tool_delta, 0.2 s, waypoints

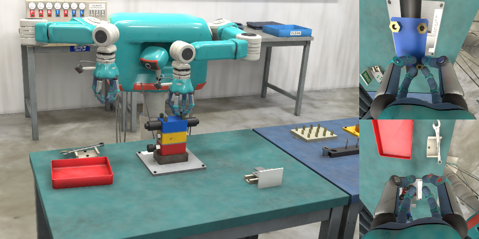R -224 476 1504, -1 100 0, 38 0 92, 22, tips 0 -18 123, 18 0 123, 0 17 123, -18 0 123. L 28 528 1552, 1 100 0, -94 1 33, 18, tips 0 16 122, 16 0 123, 0 -15 122, -16 0 122. Base. Camera 707, 2 34 94, 100 -5 0

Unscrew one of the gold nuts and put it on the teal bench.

R500500500500500501501t500500500i501500500m500500500r499500500 L500500500500501612504t500501501i502500500m500498501r499500501 B500500500
